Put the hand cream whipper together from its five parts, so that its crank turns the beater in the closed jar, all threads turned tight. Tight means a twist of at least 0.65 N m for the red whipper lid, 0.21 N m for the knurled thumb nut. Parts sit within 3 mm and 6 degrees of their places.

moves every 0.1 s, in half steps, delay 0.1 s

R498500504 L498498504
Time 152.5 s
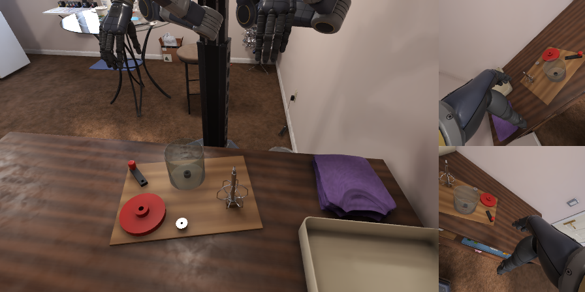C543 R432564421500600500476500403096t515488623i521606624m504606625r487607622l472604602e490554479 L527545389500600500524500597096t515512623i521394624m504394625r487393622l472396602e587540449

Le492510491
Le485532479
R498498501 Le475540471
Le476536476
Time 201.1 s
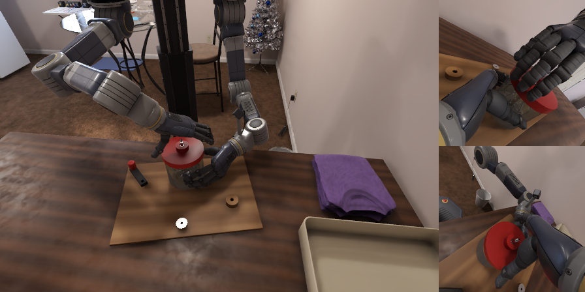C543 R475607364500600501589500547096t515471613i521621613m504623614r487623611l471618591e393565394 L480622363405530505505501600096t515513623i521395624m504397626r488399622l472402606e522616464

R498518501t500509505i500494503m500496502
Rt500499500i500501500m500501500
R500502503t500501501i500501500m500501500r500495504l500497503
Rt500495497i500505498m500502499r500501500l500501499
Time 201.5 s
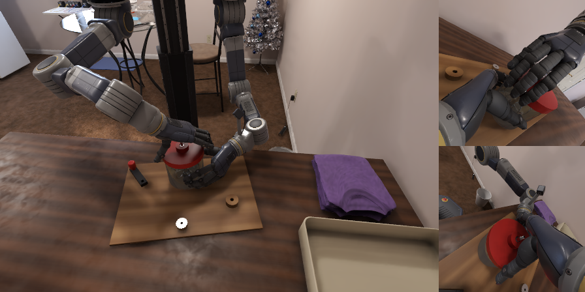C543 R475609364500600500589500546096t515473615i521620614m504623615r488622612l471618592e393566394 L480622363405530505505501600096t515513623i521395624m504397626r488399622l472402606e522616464

Rt500497498
Rt500498499i501500500m500499501r500500499l500500499
Rt500504502i500494504m500496503r500494504l500495505
Rm500495504
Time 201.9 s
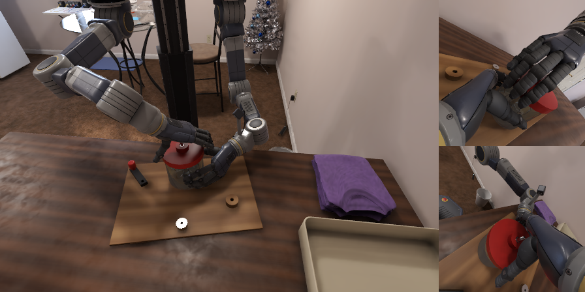C543 R475609364500600500589500547096t515471613i521622614m504622615r487622612l472617592e393567394 L480622363405530505505501600096t515513623i521395624m504397626r488399622l472402606e522616464

Rt500504503m500495504r500496503l500495504
Rt500504503i500496503m500495503r500495503l500495504
Ri500496503m500495503r500495503l500495503
Rt500503502i500497502m500495503r500495503l500496503
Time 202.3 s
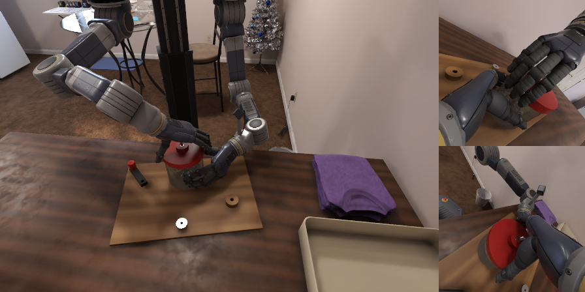C543 R475609364500600501589500547096t515476617i521616618m504616620r488615617l472610598e393567394 L480622363405530505505501600096t515513623i521395624m504397626r488399622l472402606e522616464

Rt500499499i500500499m500496503r500496503l500496503
Rt500497498i500500499m500495503r500496503l500496503
Rt500498499i500499501m500499500
Rt500517506i500490504m500495500r500498501l501500500
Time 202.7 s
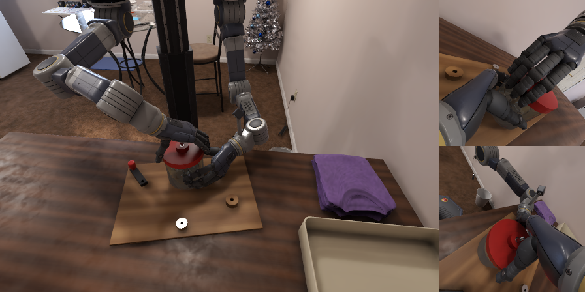C543 R475609364500600501588499547096t515476616i521616618m504612623r488610620l472605602e393567394 L480622363405530505505501600096t515513623i521395624m504397626r488399622l472402606e522616464

Rt501534509i500482506m500490501l500501499
Rt502544507i499476506m500486502
R501500502498516501500t502540505m500485502l500501499
R501500502498540501500t501540504i499475507m500483503r500498501l500501499
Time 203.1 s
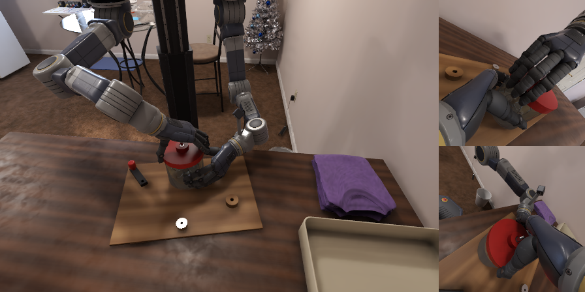C543 R475609363500600500591500542096t515484620i521613619m504612622r488609621l472602603e392567395 L480622363405530505505501600096t515513623i521395624m504397626r488399622l472402606e522616464

R501502504500562500500m500482503e451504516
R501502504500580500500i499474507m500481503
R503502503498588501500t500537503i499472507r500492502
R503502503500588500500
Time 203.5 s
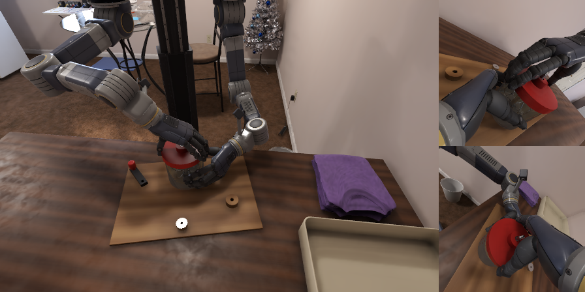C543 R475609364500600500600500496096t516485621i521615619m504613622r488609621l473601604e383567398 L480622363405530505505501600096t515513623i521395624m504397626r488399622l472402606e522616464

R504504505500586500500e489512509
R505504503498586501500e518546506
R504504502500590500500t498537502m500479502 Lt502454504i499527505r500506501
R504504499500596500500
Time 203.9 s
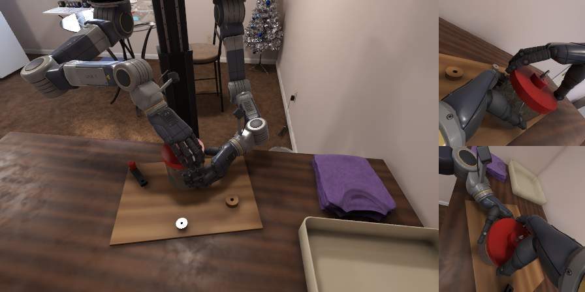C543 R474609364500600501570501429096t516485621i521615619m504613622r487608621l473601604e380571400 L480622363405530505505501600096t515513623i521395624m504397626r488399622l472402606e522616464

R504504499498600501500t497536502r501492502
R504504499497594500500
R503504497497578500500
R502504496498552501500
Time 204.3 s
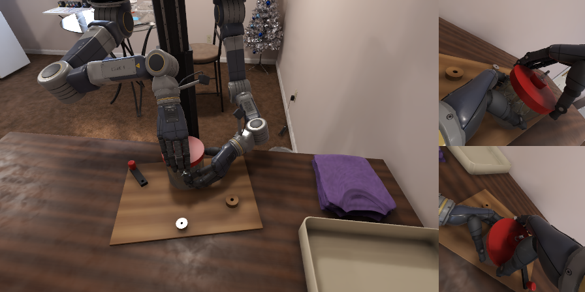C543 R475609364501600501516501401096t516484621i521615619m504613622r487608621l473601604e391572396 L480622363405530505505501600096t515514622i521395624m504397626r488400622l472402606e522616463

Rt496536503i499471508m501478503r502492502
R500504497497506503500
hold
hold
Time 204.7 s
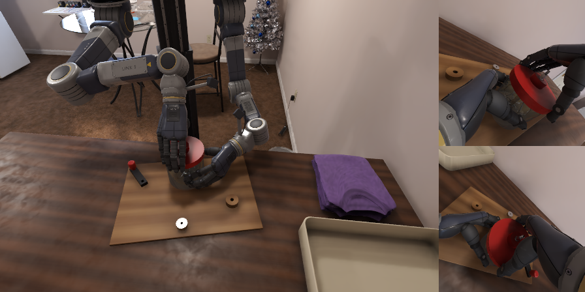C543 R475609364500600501501501400096t514484621i521615619m504613623r487608621l473601604e398573395 L480622363405530504505501600096t515514622i521395624m504397626r488400622l472402606e522616463

R500504497498544501500t498535503i499470508e542498493
R500504497498580501500
R500504497498558501500
Rt503534504i497470507r500490502
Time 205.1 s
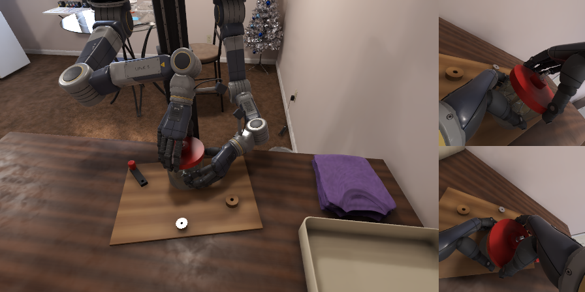C543 R476609364500600501468501405096t508484621i523615619m505614623r489609621l473601604e406573394 L480622363405530505505501600096t515514622i521395624m504397626r488400622l472402606e522616463

R493504498498508501500t508533504m499477503
Rt510533504m498477503r499489503
R494504500500508503500
R496504498500520503500t510534504i496471507
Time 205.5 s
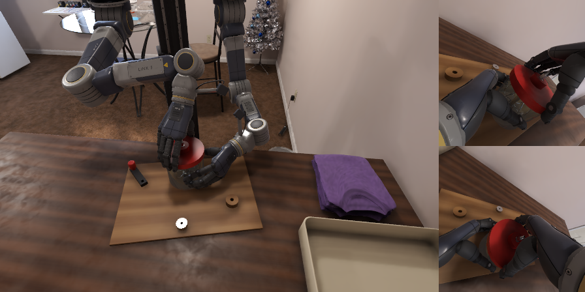C543 R476609364501600500465501406096t510484621i523614620m505613623r488609621l473601604e408573394 L480622363405530506506500600096t514514622i521395624m504397626r488400622l472402606e522616463

R496504498500530503500e527496498
R496504498498524501500t510533504
hold
Rt511533504i496471507
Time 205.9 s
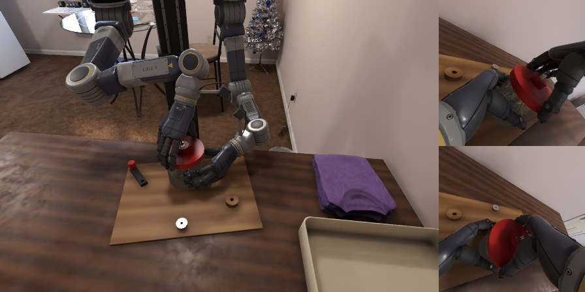C543 R476609364501600500455500411096t511484621i522614620m505613623r488608621l473602604e411573394 L480622363405530507507500600096t514514622i521395624m504397626r488400622l472402606e522616463

hold
Rt509526505i497478506m499484503r499493502l499502499 Lt502465505i499520504m500513501r500504501
Rt502508502i499493503m500495501r500498501l500501500 Lt501489503i500506502m500504500r500501500
Rt499499500i500501500m500501500r500501500 Lt500501500i500499500m500499500r500499500l500499500
Rt500498499i500502499m500502499r500502499l500501499 Lt500502499i500498499m500498500r500498500l500498499
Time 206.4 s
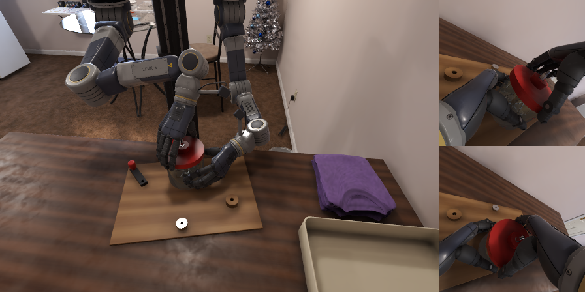C543 R476609364501600500455500411096t511482620i523615619m505614623r488609621l473602603e411573394 L480622363405530507507500600096t514515622i521394624m504397626r488399622l472402606e522616463

Rt501498498i500502498m500503497r500503498l500502499 Lt500503498i500497498m500497499r500497500l500497499
Rt502498498i500503497m500504496r500505497l500502499 Lt500503498i500495498m500496499r500496499l500496498
Rt504493495i499508493m500508494r500509494l500514489 Lt501509495i500488492m500486493r500486493l500485490
Rt508491494i499505496m499506495r500507495l500513490 Lt502512491i500485488m500487492r500483490
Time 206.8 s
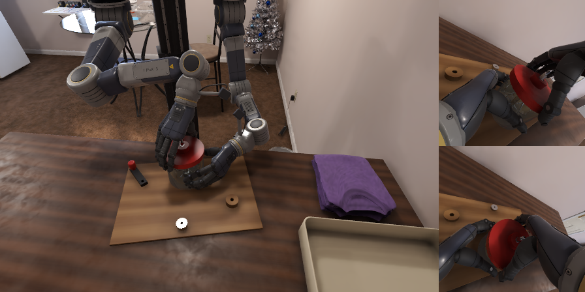C543 R475610364500600500453500412096t509478618i523618617m505617620r488612619l472604602e411573394 L480622363405530506506500600096t514520619i521391623m504393625r488396622l472400604e522616463

Rt509493494i499501499m499503497r500507494 Li500488491m500489492r500487492
Rt502500499l499504496 Lt503502498i500497497m500495496r500493496l500495496
Rl499502498 Li500501501l499495496
Lt497498501l499496496
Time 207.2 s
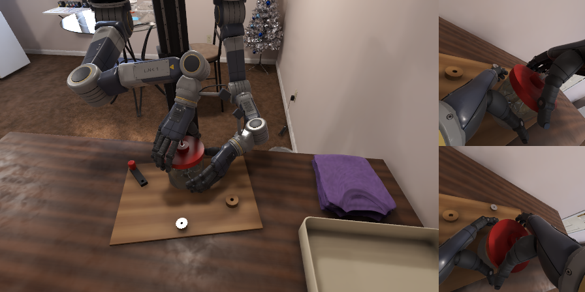C543 R475610364500600500452500412096t518469611i522621614m504622616r488621613l472616593e412573394 L480622363405530505505500600096t516531612i521377613m504379616r488379613l472386595e522616464

Rt500502498 Lt498499500
Rt499501498 Ll500498498
R500498503t500500499 L501498502
R500488503t502498499 L510496502
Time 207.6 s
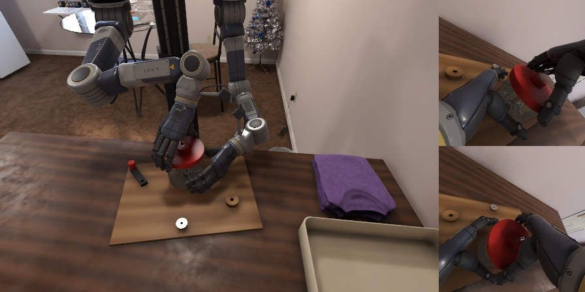C543 R475610364500600500452500412096t513475615i522621614m504622616r488622612l472616593e412573394 L480622363405530505505500600096t515528614i521379614m504379616r488378612l472385594e522616464

R500476503 L523490502
R500460503l500502498e501460489 L543484500
R500446503e497436484 L558480497
R498438501t502499500e498426486 L566478496
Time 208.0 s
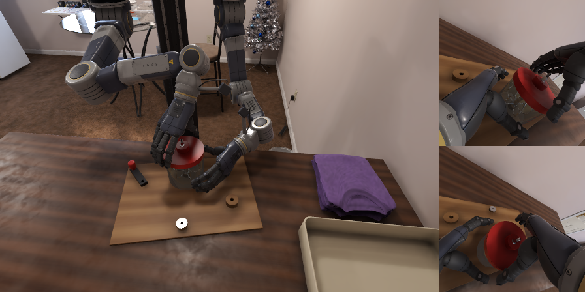C543 R475603364500600500452500412096t513473614i522621614m504622616r488622612l472617593e412565392 L487620363405530505505500600096t515527614i521379614m504379616r488378612l472383593e525615462

R498440501e498424489 L562478499
R500454503e498444494 L548482501
R500470503e499466498 L528488502
R498486501 L511494501e508494493
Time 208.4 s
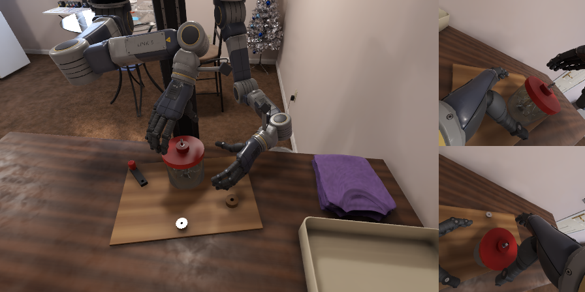C543 R475593364500600500452500412096t515472614i522621614m504622616r488622612l472617592e411554390 L498616362405530505505500600096t515527614i521379614m504379616r488378612l472383593e529613460

L501500502
hold
hold
hold
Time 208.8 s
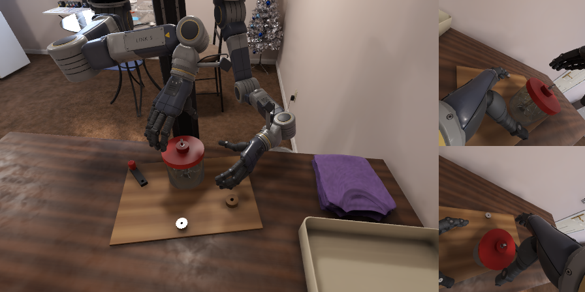C543 R475591364500600500452500412096t515472614i522621614m504622616r488622612l472617592e411552390 L500616362405530505505500600096t515527614i521379614m504379616r488378612l472383593e529612460

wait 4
R500498503 L498500501
hold
hold
hold
Rt500501500i500499501m500499500
Rt500503503i500496504m500497502r499491504l499500500
Rt501508505i501491507m501493505r499459505l501480512
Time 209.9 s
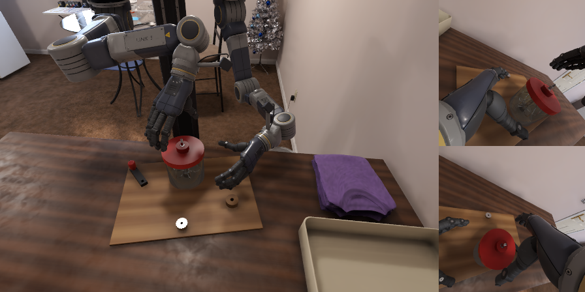C543 R475591364500600500452500412096t515473614i522621615m504621616r488622612l472617592e411552390 L500616362405530505505500600096t515527614i521379614m504379616r488378612l472383593e529612460

Rt500512507i502485509m502488508r501426480l504442509
Rt500512506m502488507r503433455l507426480
Rt500508504i501493503r502464456l505448457
Rt500504502r501492474l502481462
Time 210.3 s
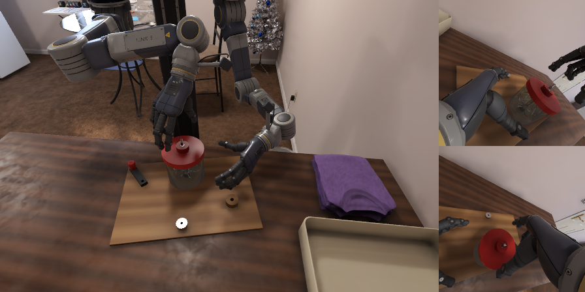C543 R475591364500600500452500412096t515486622i524606624m506609624r489543583l478546590e411552390 L500616362405530505505500600096t515527614i521379614m504379616r488378612l472383593e529612460

Rm500499501r501499494l500499484
Rr500500495l501500494
Li499501501m500501500
Rr500500497 Lt500497503i498504504m500515503r500508503l499500500
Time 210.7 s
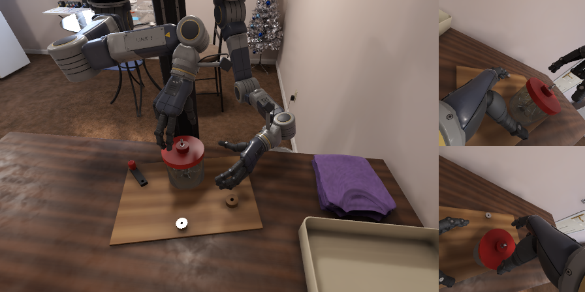C543 R475591364500600500452500412096t515488623i524605624m506607625r490540568l478539561e411552390 L500616362405530505505500600096t515527614i521379614m504379616r488378612l472383593e529612460

Lt500492506i496510507m500554494r500541504l501520512
Lt500487508i495513508m501569473r501574480l504558508
Lt503488506i496512506m502554460r502567455l507573480
Lt500492503i498507503r502536457l505552455
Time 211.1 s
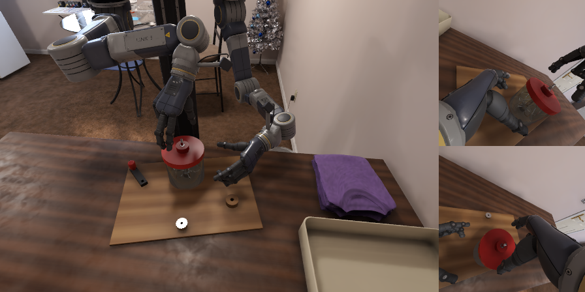C543 R475591364500600500452500412096t515488623i524605624m506607625r490540566l479539560e411552390 L500616362405530505505500600096t515520620i517387621m504432609r488424614l473409608e529612460

Lr501509474l502518461
Lm501502493r501501493l500500483
Ll500500495
Lr500500498l500499497
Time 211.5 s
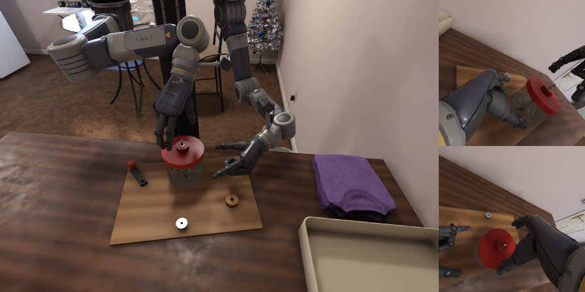C543 R475591364500600500452500412096t515488623i524605624m506607625r490540566l479539560e411552390 L500616362405530505505500600072t515512623i515395624m506456576r490460569l478461563e529612460

Lr500500497l501500497
Lr500500497
hold
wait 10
R496502501500494500500t500508501i500488501m500491500e492488499 L500488503500500497500t500486502i500508502
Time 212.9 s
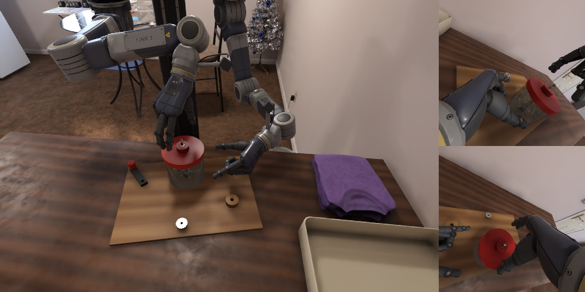C543 R475591364500600500452500412096t515488623i524605624m506607625r490540566l479539560e411552390 L500616362405530505505500600072t515512623i515395624m507456575r490460566l479461559e529612460

R493504501500488500500t500512501i500484501m500488500e477480498 L501474502499500496500t500482502i500512502
R484502500500480500500t500512501i500486501m500488500e465482499 L504454502499502493500i500512501
R477504498500470500500t500512500i500488500m500488500e450490500 L505436503499502490500t500489500
R475504498500466500500t500512500i500488500m500488500e443498504 L508428503499502490500t500489500
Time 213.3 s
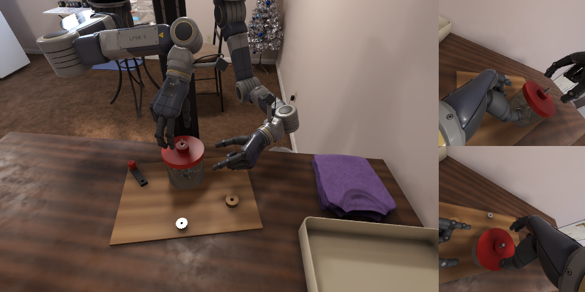C543 R472592363499600500467500406073t515502625i524587626m506592625r490540566l479539560e404549390 L501607362407535505506500600046t515494625i515410627m507456575r490460566l479461559e531610458

R473504499500464500500t500512500i500489500m500488500e440504507 L507432502499502493500t500488500i500505499
R475502498500464500500t500511500i500494500m500488500e435506511 L504450502499500493500t500490500i500509500
R475502498502464499500t500510500i500495500m500489500e441506514 L503468503t500498500i500510500
R475504498502464499500t500502500i500496500m500495500e443518517 L503484503t500499500i500510500
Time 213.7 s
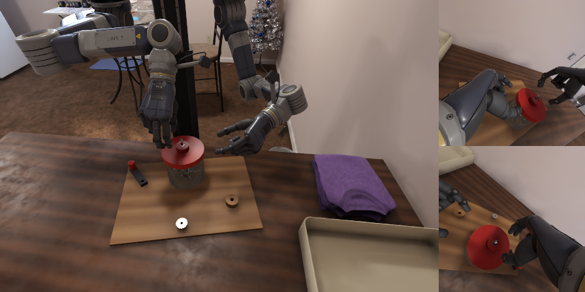C543 R467593362499600500494500400045t515517625i524576625m506576625r490540566l479539560e390549393 L502596362409540506506500600030t515482625i515418626m507456575r490460566l479461559e534608455

R475504498500464500500t500503500m500497500e440526520 L500494503499502498500t500498499i500502499m500500499
R475504498500464500500m500498500l500500499 Lt501481496i501515497m500500497r500500498l500500499
R475502498500464500500t500511498i500495499m500494499r500500498l500501498 L500500503500500500500t500499499i500504499m499500500r500500499l500500501
R475502498499464498500t500503500i500498500m500498500r500500499l500500499 Lt501488498i501517497m500500499r500500498l500500499
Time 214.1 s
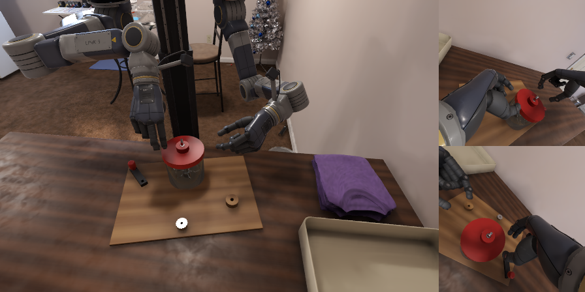C543 R462594362499600500519501402039t515519625i524573625m506573625r490540566l479539560e381553396 L502595362409541506507501600016t516473623i516429624m507456573r490460565l479461559e534607455

R473504499499464498500t500499500i500501500m500501500r500500501 Lt499509501i499495501m500500501r500500501l500500501
R473504499500464500500r500500501l500500501 Lt499507501m500500501
R475502498500464500500e458510528
R476504497500464500500e462508527
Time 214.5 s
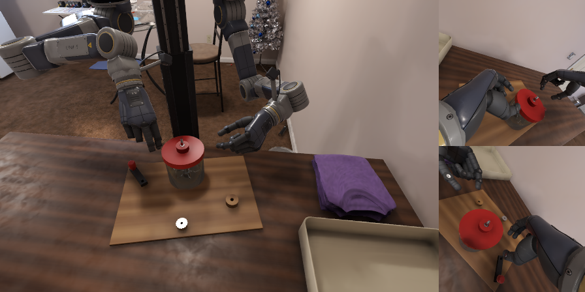C543 R456595361500600500545500411038t515521624i524573625m506573625r490540566l478539559e369557402 L502595362409541506507501600023t515479624i515427625m506456574r490460566l479461560e534607455

R475504498500462500500
R476504500500462500500
R477504498500464500500
R479506500500464500500
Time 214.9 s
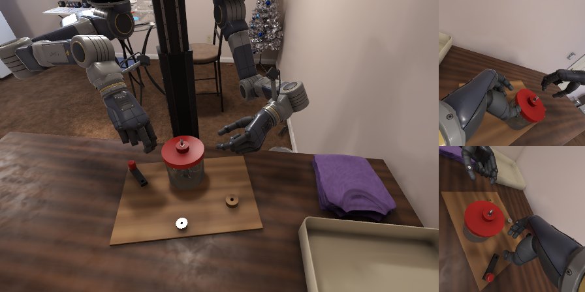C543 R450597360500600500571500430038t515520624i524573625m506573625r490540566l478539560e361560410 L502595362409541506507501600026t514481624i515426625m506456574r490460566l479461560e534607455

R480508498500464500500
R480510498500464500500
R482512500500464500500
R484512500498462501500e501512502
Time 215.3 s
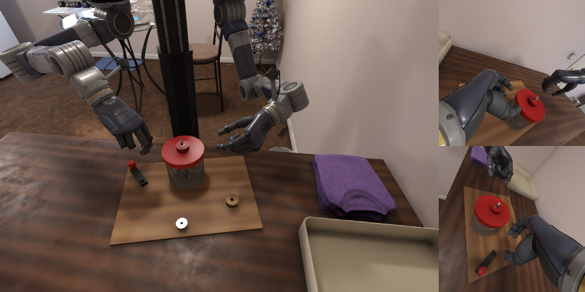C543 R446599359500600500588500452038t515520624i524573625m506573625r490540566l478539560e359565412 L502595362409541506507501600026t514481624i515426625m506456574r490460566l479461560e534607455

R487512500498462501500e506510498
R489514499500464500500e510512494
R490516501500464500500
R491518502500464500500
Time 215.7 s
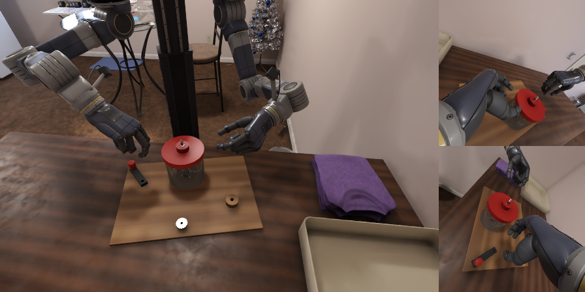C543 R443602358500600500597500475038t515520624i524573625m506573625r490540566l478539560e360567412 L502595362409541506507501600026t514481624i515426625m506456574r490460566l479461560e534607455

R494520502500464500500
R494520502501464502500
R496520501501462502500
R498522501498462501500
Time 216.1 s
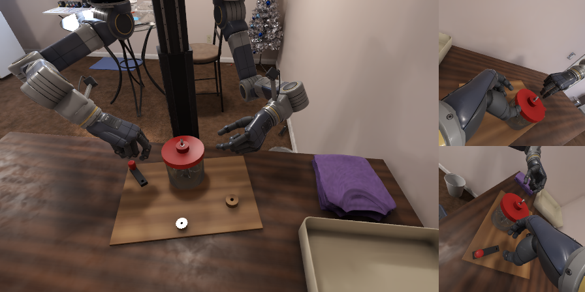C543 R441607358500600500600500508038t515520624i524573625m506573625r490540566l478539560e365570409 L502595362409541506507501600026t514481624i515426625m506456574r490460566l479461560e534607455

R498524501498464501500e524500482
R500524503500464500500e526496481
R498524501500464500500
R500526503500464500500
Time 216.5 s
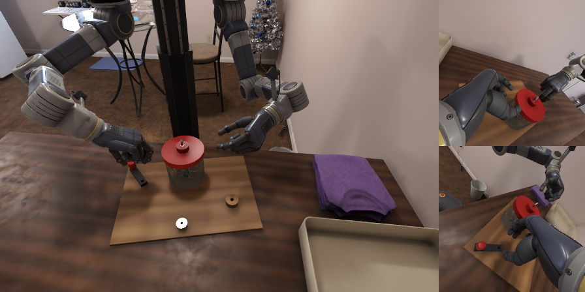C543 R441613358500600500594500535038t515520624i524573625m506573625r490540566l478539560e370571405 L502595362409541506507501600026t514481624i515426625m506456574r490460566l479461560e534607455

R500524503500464500500
R500522503500466500500e531490478
R500522503500468500500e528486481
R498516501498476501500 L500498503
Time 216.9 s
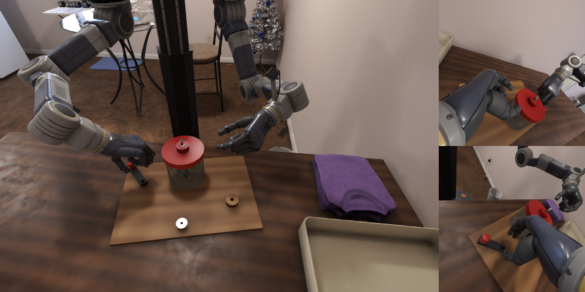C543 R441619358500600500581500559038t515520624i524573625m506573625r490540566l478539560e377570401 L502595362409541506507501600026t514481624i515426625m506456574r490460566l479461560e534607455

R498508501498486501500
R500502503500492500500
hold
hold
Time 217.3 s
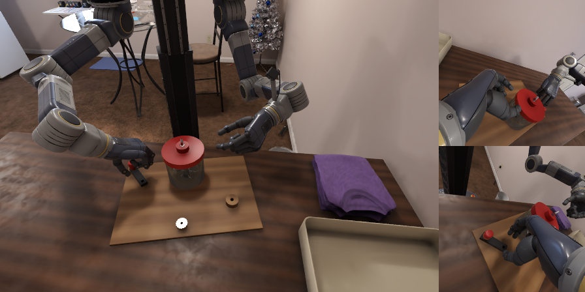C543 R441620358500600500576500565038t515520624i524573625m506573625r490540566l478539560e379569400 L502595362409541506507501600026t514481624i515426625m506456574r490460566l479461560e534607455

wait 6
L503498503
hold
hold
L500498503
hold
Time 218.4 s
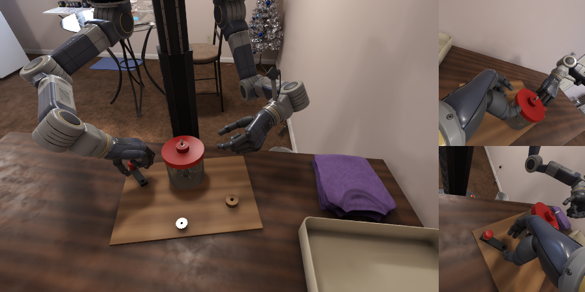C543 R441620358500600500576500565038t515520624i524573625m506573625r490540566l478539560e379569400 L503595362409541506507501600026t514481624i515426625m506456574r490460566l479461560e535607455

R501500502
R501506502
R500514503
R500524503
R500534503498500501500
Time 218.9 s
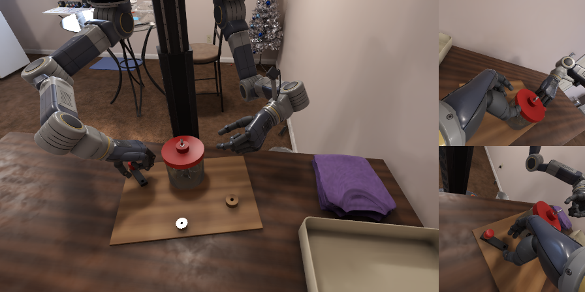C543 R441623358500600500576500564038t515520624i524573625m506573625r490540566l478539560e379571400 L503595362409541506507501600026t514481624i515426625m506456574r490460566l479461560e534607455

R500534503
R501528502
R503524503
R501520504
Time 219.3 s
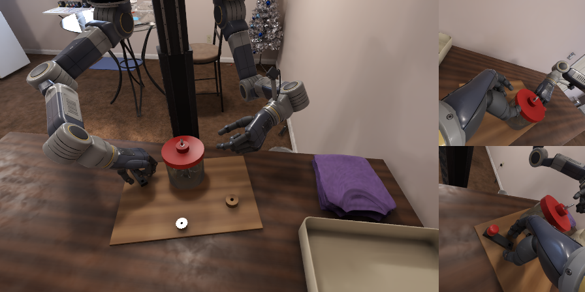C543 R441630358500600500576500565038t515520624i524573625m506573625r490540566l478539560e381574401 L503595362409541506507501600026t514481624i515426625m506456574r490460566l479461560e534607455

R500512503
R500506503e503496497
R500502503
hold
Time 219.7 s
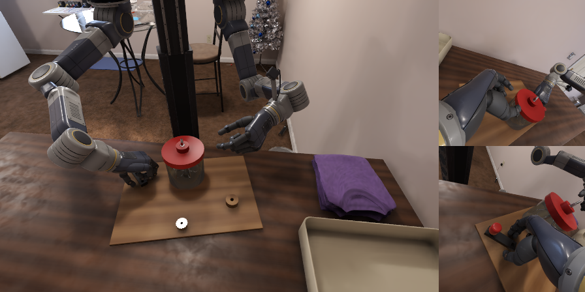C543 R441632358500600499576501565038t515520624i524573625m506573625r490540566l478539560e381575401 L503595362409541506507501600026t514481624i515426625m506456574r490460566l479461560e534607455

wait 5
Rt500505500i500495500m500495500
hold
Rt500505500i500495500m500495500
Rt500504500i500495500m500495500
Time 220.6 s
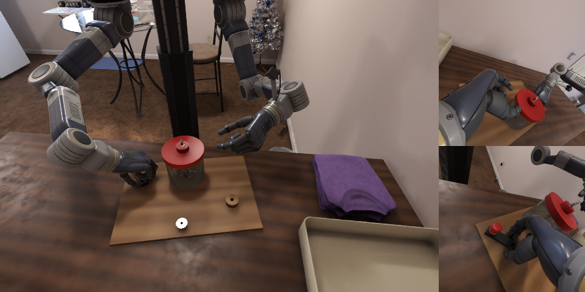C543 R441632358500600499576501565029t515525624i524568625m506568625r490540566l478539560e381575401 L503595362409541506507501600026t514481624i515426625m506456574r490460566l479461560e534607455

Rt500504500i500495500m500495500
Rt500504500i500495500m500495500
Rt500504500i500495500m500495500
Rt500499500i500495500m500495500
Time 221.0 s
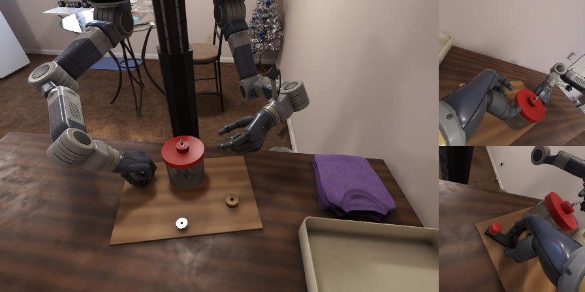C543 R441632358500600499576501565020t515528625i524563626m506563626r490540566l478539560e381575401 L503595362409541506507501600026t514481624i515426625m506456574r490460566l479461560e534607455

Rt500505499i500498499m500498499
Rt501514496i499496498m500496497r500500498l501500498
Rt502523493i498493497m500493496r500500497
Ri498491497m500491496r500500497l501500497
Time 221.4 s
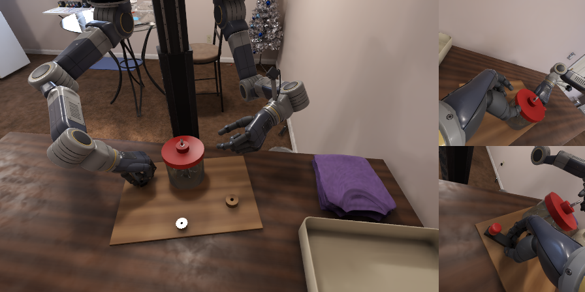C543 R441632358500600499576501565018t515530624i523562625m506562625r490540564l479539558e381574401 L503595362409541506507501600026t514481624i515426625m506456574r490460566l479461560e534607455

R500494503t502520493i499489497m499490496r500500497
R500486503r500500497l501500498
R500470503500504500500r500500497l500500498
R501452502500510500500r500500497l500500498
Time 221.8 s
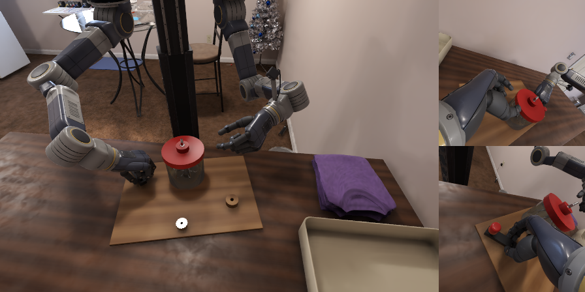C543 R441629358500600500577501564017t516530624i524562626m506562625r490540561l479539555e380574401 L503595362409541506507501600026t514481624i515426625m506456574r490460566l479461560e534607455

R501446502500518500500
R501450504500528500500r500501497l500501498
R503456503500534500500e469488513
R501458502500536500500e469486513
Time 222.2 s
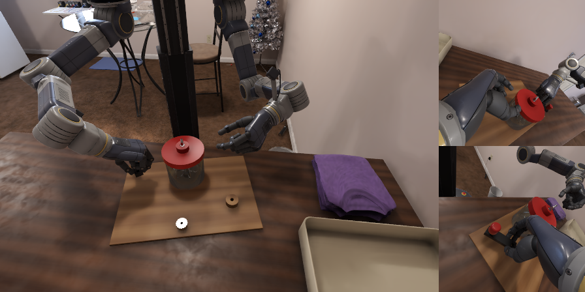C543 R441619358499600499586501550017t516530624i524562626m506562625r490540558l479540553e376572402 L503595362409541506507501600026t514481624i515426625m506456574r490460566l479461560e534607455

R500460503502536499500i498489496r500501499l500501498e471490515
R500458503500536500500
R503458503500536500500
R503460503500536500500r499501499
